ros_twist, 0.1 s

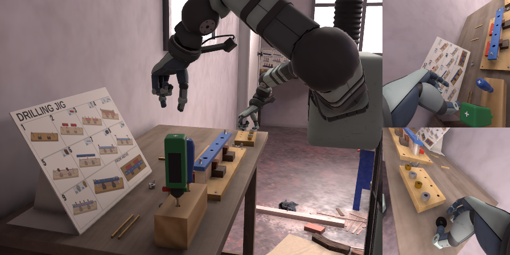R 365 -587 13, -17 30 -94, 87 50 0, 21, tips 13 16 90, 14 63 91, 5 36 63, -8 34 56. L 409 319 285, 0 -1 -100, -86 51 -1, 26, tips 12 -13 104, 13 -66 105, 5 -36 62, -9 -34 55. Base. Camera 146 1099 432, 27 -94 -23, -96 -27 0

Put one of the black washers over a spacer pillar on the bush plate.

right_twist: {linear: {x: 0.000, y: 0.000, z: 0.000}, angular: {x: 0.00, y: 0.00, z: 0.00}}
right_gripper: {position: 0.021}
right_thumb: {thumb_x: 0.000, thumb_y: 0.000, thumb_z: 0.000}
right_index: {index_x: 0.000, index_y: 0.000, index_z: 0.000}
right_middle: {middle_x: 0.000, middle_y: 0.000, middle_z: 0.000}
right_ring: {ring_x: 0.000, ring_y: 0.000, ring_z: 0.000}
left_twist: {linear: {x: 0.000, y: 0.000, z: 0.000}, angular: {x: 0.00, y: 0.00, z: 0.00}}
left_gripper: {position: 0.026}
left_thumb: {thumb_x: 0.000, thumb_y: 0.000, thumb_z: 0.000}
left_index: {index_x: 0.000, index_y: 0.000, index_z: 0.000}
left_middle: {middle_x: 0.000, middle_y: 0.000, middle_z: 0.000}
left_ring: {ring_x: 0.000, ring_y: 0.000, ring_z: 0.000}
cmd_vel: {linear: {x: 0.000, y: 0.000}, angular: {z: 0.00}}
